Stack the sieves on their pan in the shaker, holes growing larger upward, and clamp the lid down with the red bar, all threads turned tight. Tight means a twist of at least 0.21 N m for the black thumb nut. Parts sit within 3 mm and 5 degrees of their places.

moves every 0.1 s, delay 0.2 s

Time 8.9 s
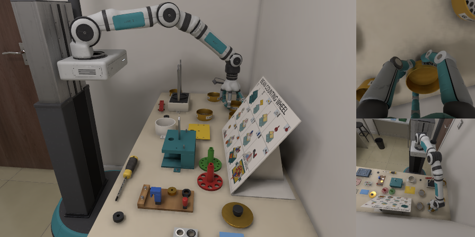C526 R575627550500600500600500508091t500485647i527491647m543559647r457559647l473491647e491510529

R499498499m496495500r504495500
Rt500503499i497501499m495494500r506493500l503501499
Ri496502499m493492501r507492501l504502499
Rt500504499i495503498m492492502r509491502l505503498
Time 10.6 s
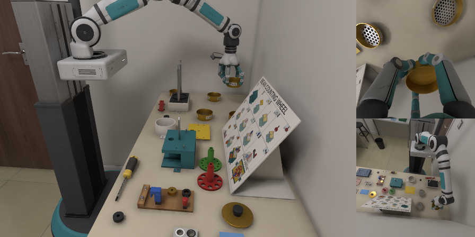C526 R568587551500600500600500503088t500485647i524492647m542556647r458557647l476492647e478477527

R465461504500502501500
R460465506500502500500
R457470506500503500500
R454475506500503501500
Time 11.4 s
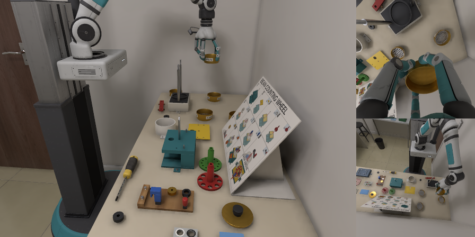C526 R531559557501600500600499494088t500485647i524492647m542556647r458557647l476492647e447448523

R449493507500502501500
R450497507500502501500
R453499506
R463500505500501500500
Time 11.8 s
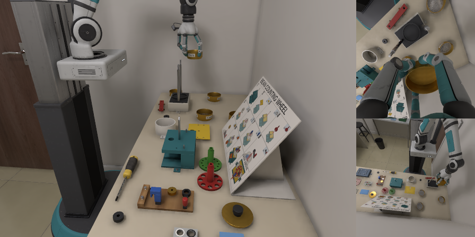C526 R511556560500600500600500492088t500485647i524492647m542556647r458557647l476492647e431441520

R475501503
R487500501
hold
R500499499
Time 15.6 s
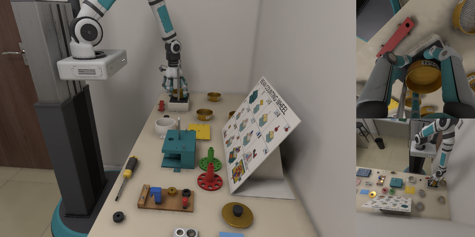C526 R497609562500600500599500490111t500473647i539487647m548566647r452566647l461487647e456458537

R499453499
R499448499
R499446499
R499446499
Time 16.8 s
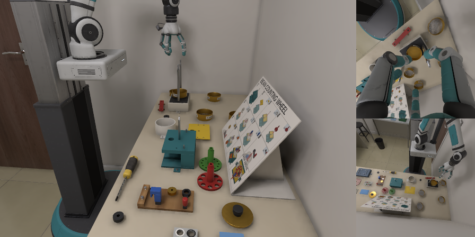C526 R494556578500600500600500496111t500473647i539487647m548566647r452566647l461487647e427440524

R492515547501496500500
R494522537501496500500
R495529525501497500500
R497536512
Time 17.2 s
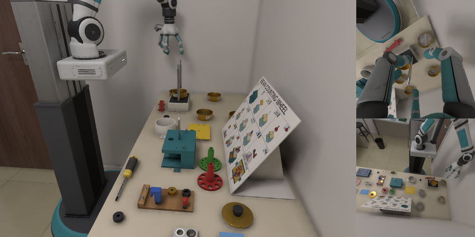C526 R491563598500600499600500502111t500473647i539487647m548566647r452566647l461487647e433445536

R499542502
R499547499
R499551499
R499551499
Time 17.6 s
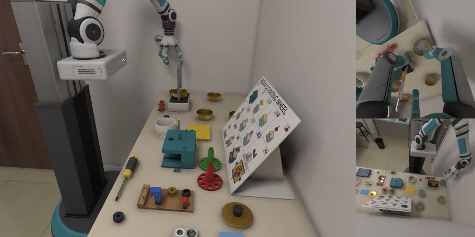C526 R491585602500600500600500503111t500473647i539487647m548566647r452566647l461487647e440452544

R499547499
R499536499
R499524499
R499512499
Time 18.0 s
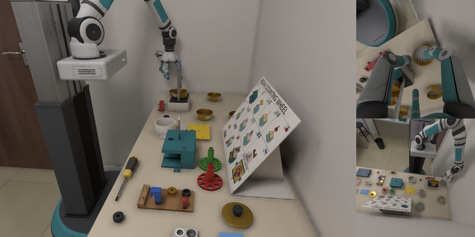C526 R491603602500600500600500503111t500473647i539487647m548566647r452566647l461487647e447461553

hold
hold
hold
R499514503
R500531506
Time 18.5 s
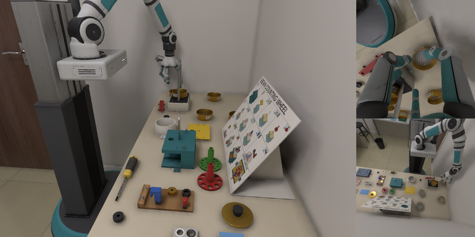C526 R491606602500600500600500503111t500473647i539487647m548566647r452566647l461487647e449463554

R500539506
R500538503
R499530501
R499519499
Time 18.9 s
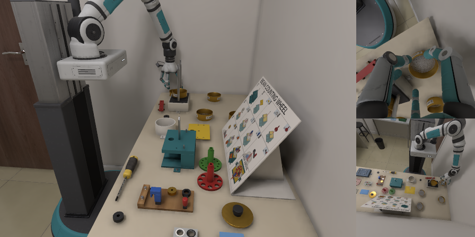C526 R491620604500600500600500503111t500473647i539487647m548566647r452566647l461487647e454474562

R499508499
hold
R499499499
hold
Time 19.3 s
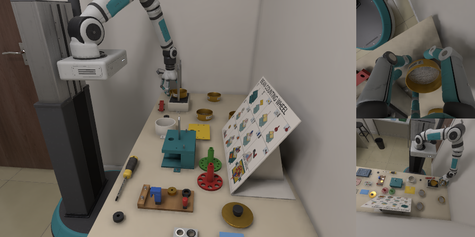C526 R491627604500600500600500503111t500473647i539487647m548566647r452566647l461487647e456478564

Rt500510500i490503500m496495500r504495500l510503500
Rt500513499i492503501l508503501
Rt500511500i492503501m496495500r504495500l508503501
Ri490503500m496495500r504495500l510503500
Rt500503500i492503499m496495500r504495500l508503499
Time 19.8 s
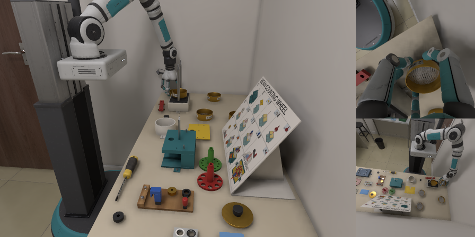C526 R491627604500600500600500503097t500483647i532489647m545562647r455562647l468489647e456478564

hold
Rm496495499r502497499
Rt500502498i497501499m496495499r503495499l503501499
Rt500502497i496502498m495494499r504494499l504502498
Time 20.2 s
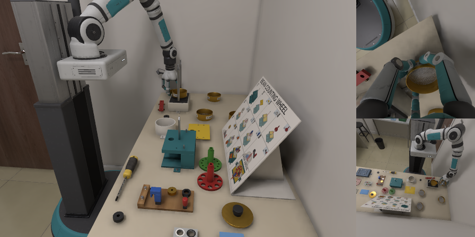C526 R491627604500600500600500503090t500486647i525492647m543559647r458558647l475492647e456478564

Ri495503498m493492500r506493500l505503498
Rt500503497i494503498m492491501r507493501l506503498
Rt500504498i493504498m491490502r508492502l506504498
hold
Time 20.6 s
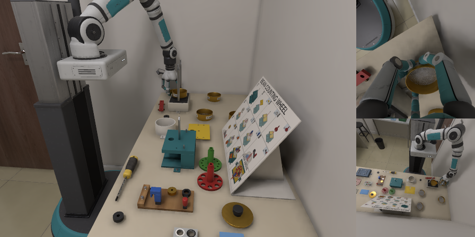C526 R491627604500600500600500503088t500485645i524492647m542557646r458557646l476492647e456478564

R499497499
R499487499
R499476499
R499462499
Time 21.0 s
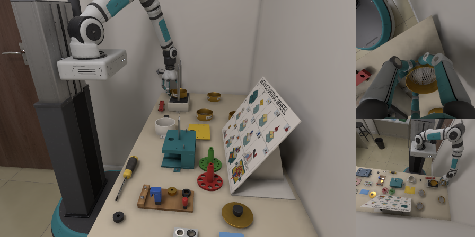C526 R491625604500600500600500503088t500485646i523492647m542557647r458557647l477492647e455476563

R499451500
R499446499
R499446499
R499446499
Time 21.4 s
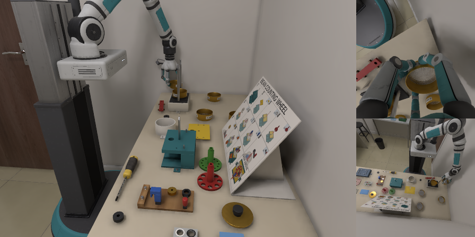C526 R491603604500600501600500503088t500485646i523492647m542557647r458557647l477492647e448464555

R500445499
R500445498500501500500
R500446495500502500500
R500448488499503500500
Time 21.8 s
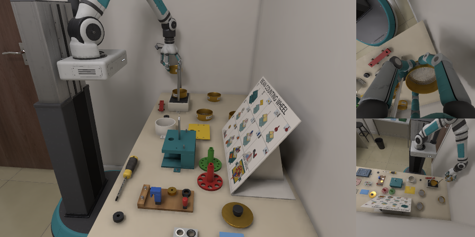C526 R491579604500600501600500502088t500485646i523492647m542557647r458557647l477492647e440452545

R501451481499503500500
R503457470500503500500
R505465460500504500500
R506477453500504500500
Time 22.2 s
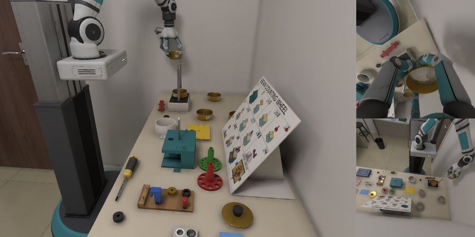C526 R492559593500600501600500498088t500485646i523492647m542557647r458557647l477492647e431444533

R506488450500504500500
R506498449499504500500
R506504451499503500500
R504506462499502500500
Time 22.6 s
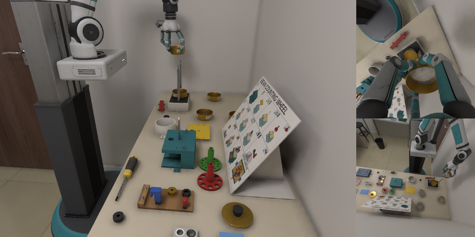C526 R495554574500600501600500492088t500485646i523492647m542557647r458557647l477492647e425439521

R503505474
R501503487
R499501496500501500500
R499499499
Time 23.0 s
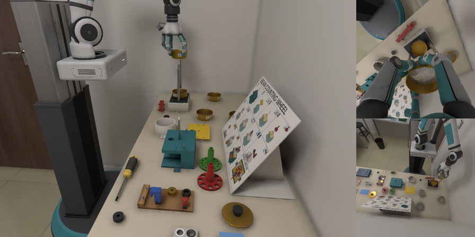C526 R497557562500600500600500490088t500485646i523492647m542557647r458557647l477492647e424439518

hold
R500501499
R500514500
R500530500500500499500
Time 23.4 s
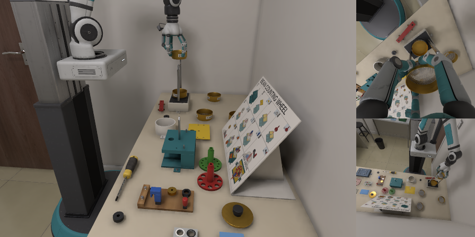C526 R497558562500600500599500489088t500485646i523492647m542557647r458557647l477492647e424439518

R499543500
R499550499
R499552499
R499552499
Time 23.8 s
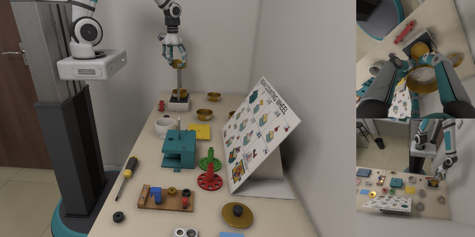C526 R497579563500600500599500489088t500485646i523492647m542557647r458557647l477492647e434442524

R499549499
R499543499
R499531499
R499519498
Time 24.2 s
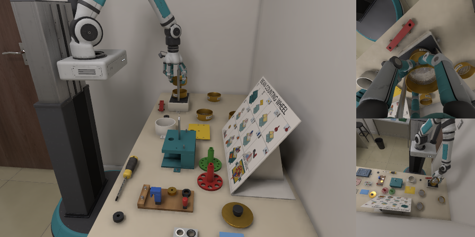C526 R497600563500600500599500489088t500485646i523492647m542557647r458557647l477492647e448451533

R499511499
R499508499
R499504499
hold
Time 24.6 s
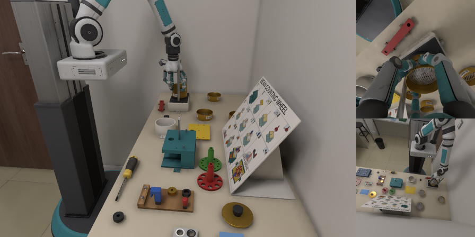C526 R497605562500600500599500489088t500485646i523492647m542557647r458557647l477492647e452455535

hold
Rt500491500i509497500m504506500r496506500l491497500
Rt500490498i507498499m505507500r495507500l493498499
Rt500490498i507498499m505507500r495507500l493498499
Rt500492500i509497499m505507499r495507499l491497499
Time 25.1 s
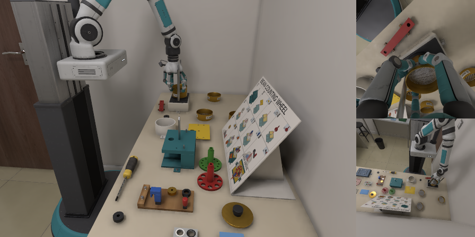C526 R497605562500600500599500489097t500480645i527490647m544560647r455560647l472490647e452455535

Rt500496502i510497501r497504500l490497501
Rt500499503i508498501m501502500r499502500l492498501
hold
Ri502500500
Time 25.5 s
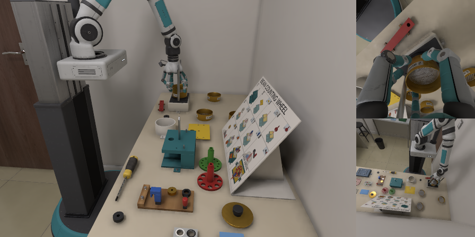C526 R497605562500600500599500489112t500473646i537488647m549567646r451566647l463487647e452455535

hold
hold
R499488499
R499476499
R499464499
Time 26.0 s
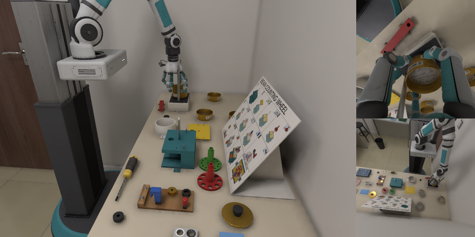C526 R497604562500600500599500489111t500474647i539487647m548566647r451566647l461487647e451454535

R499455499
R499449499
R499448499
R502449498
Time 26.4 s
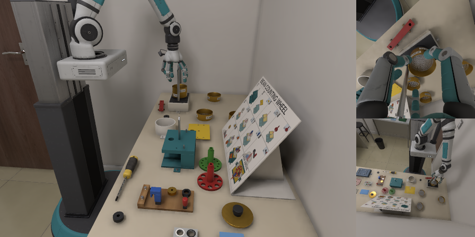C526 R497585562501600500599499489111t500474647i539487647m548566647r451566647l461487647e439445527

R506450495
R513457489
R521467485
R530481479
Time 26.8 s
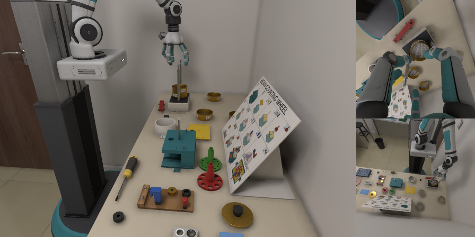C526 R501562559501600501599499489111t500474647i539487647m548566647r451566647l461487647e428440520

R537494475
R539506473
R539513472
R539519472
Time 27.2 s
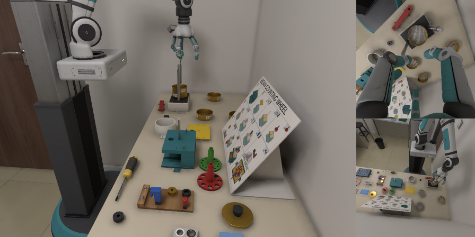C526 R516560550500600501599500489111t500474647i539487647m548566647r451566647l461487647e435442519

R537523473
R536525475
R535526476
R534528476
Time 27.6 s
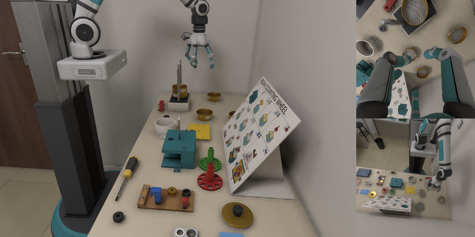C526 R533570539500600501599500489111t500474647i539487647m548566647r451566647l461487647e451449518

R533529476
R533530476
R532531476
R532532477
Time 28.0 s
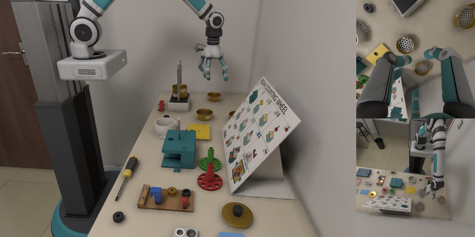C526 R549583528500600500599500489111t500474647i539487647m548566647r451566647l461487647e467461516

R531532478
R530531479
R528529480
R521523484
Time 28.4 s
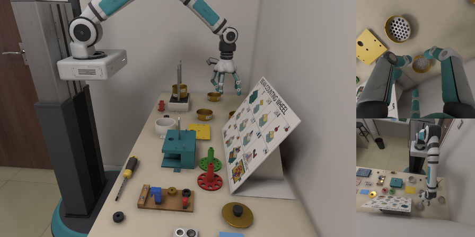C526 R565600517500600500599500489111t500474647i539487647m548566647r451566647l461487647e480476512

R513516490
R506507495
hold
hold
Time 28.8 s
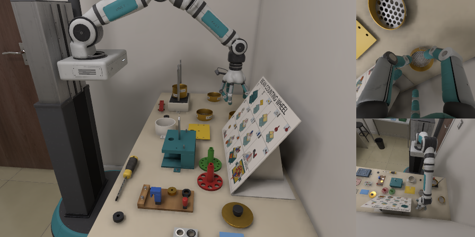C526 R570606514500600500599500489111t500474647i539487647m548566647r451566647l461487647e486486510

hold
R499515499
R498531499
R498539500
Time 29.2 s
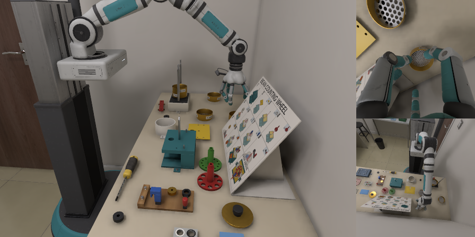C526 R570608514500600500599500489111t500474647i539487647m548566647r451566647l461487647e486487510

R499538500
R498530499
R498519499
R499508499
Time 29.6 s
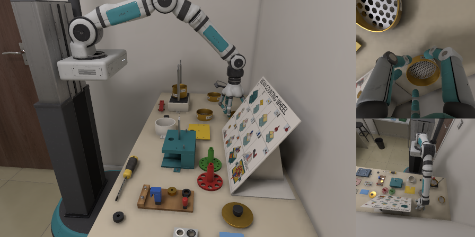C526 R570625514500600500599500489111t500474647i539487647m548566647r451566647l461487647e491498511

hold
hold
hold
Rt500510500i490503500m496494501r504495501l510503500
Rt500512499i492503501r505494500l508503501
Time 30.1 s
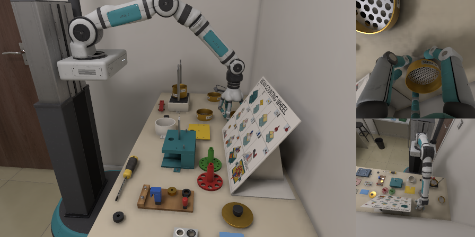C526 R570627514500600500599500489111t500474647i539488647m548566647r451566647l461487647e491499510

Rt500510500i491503501l509503501
Ri490503499m497495499r504495499l510503499
Rt500503500m497496499r503495500
Rm497496499l506502499
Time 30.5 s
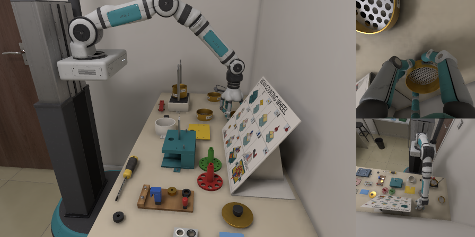C526 R570627514500600500599500489093t500485647i529491648m544560648r457560647l471490648e491499511

Rt500503499m497497500r503496500
Rt500503498i498501500m496495500r505494500
Ri497501500m495494500r507493500l503502499
Rt500503497i496502500m493493500r508492500l504502499
Rt500504497i496503499m492492500r509491500l504503498
Ri496504498m491492500r510491500l504504498
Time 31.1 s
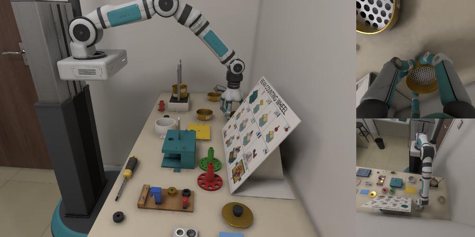C526 R570627514500600500599500489088t500485646i523492648m542557646r458557646l477492647e491499510

R499497499
R499489499
R499478500
R499465500
R498455500
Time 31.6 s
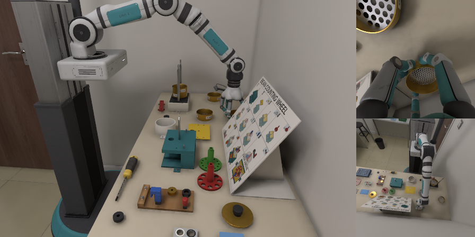C526 R570623514500600500599500489088t500486646i523492647m542557646r458557646l477492647e490496510

R495450502
R492449504
R489450506
R486452508
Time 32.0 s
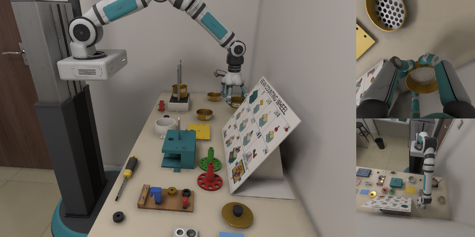C526 R568602515501600500599499489088t500486646i523492647m542557646r458557646l477492647e483481511

R482454511
R478456513
R474459516
R471462518
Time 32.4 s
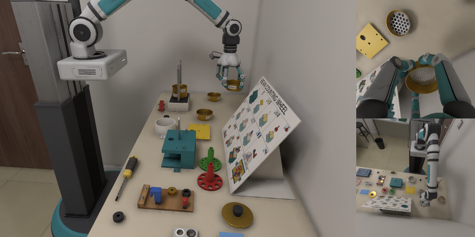C526 R559580521501600500599499489088t500486646i523492647m542557646r458557646l477492647e473466513

R467466520
R465470522
R463475524
R461478524
